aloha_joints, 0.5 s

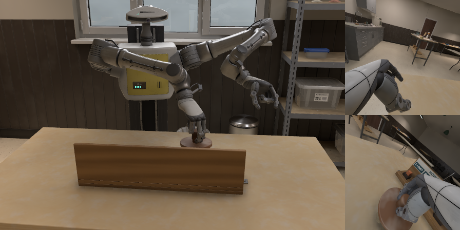R joints 107 19 -93 64 -100 54 -124, 703 167 69, 6 1 -100, 94 32 6, 19, tips 16 32 134, 26 66 135, 7 68 135, -11 47 60. L joints 114 94 -112 123 -130 83 -18, 584 472 141, 73 3 -68, 4 -100 0, 36, tips 13 -15 134, 16 -87 135, 6 -47 80, -11 -43 71. Torso joints 551. Base. Camera 1836 -21 601, -93 8 -36, 9 100 -1
[1.991, 1.648, -1.949, 2.138, -2.264, 1.457, -0.308, 0.34, 0.013, -0.015, 0.134, 0.016, -0.087, 0.135, 0.006, -0.047, 0.080, -0.011, -0.043, 0.071, 1.867, 0.337, -1.619, 1.111, -1.742, 0.938, -2.157, 0.18, 0.016, 0.032, 0.134, 0.026, 0.066, 0.135, 0.007, 0.068, 0.135, -0.011, 0.047, 0.060, 0.551, 0.000, 0.000, 0.000]

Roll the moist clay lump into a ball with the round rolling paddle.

[1.989, 1.647, -1.950, 2.135, -2.265, 1.454, -0.309, 0.34, 0.013, -0.015, 0.134, 0.016, -0.086, 0.135, 0.006, -0.047, 0.080, -0.011, -0.043, 0.071, 1.832, 0.313, -1.598, 1.131, -1.725, 0.915, -2.101, 0.03, 0.010, 0.064, 0.121, 0.023, 0.051, 0.129, 0.006, 0.052, 0.127, -0.011, 0.046, 0.060, 0.551, 0.000, 0.000, 0.000]
